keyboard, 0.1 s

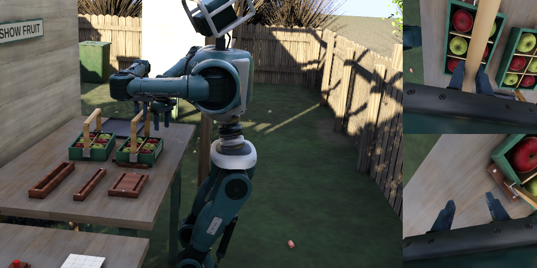R -154 601 1959, 0 100 0, -60 0 -80, 59. L -227 508 1770, 0 100 -1, -99 0 12, 21. Base. Camera 685, 2 31 95, 100 -5 0

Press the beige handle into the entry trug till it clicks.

L> f2 x21
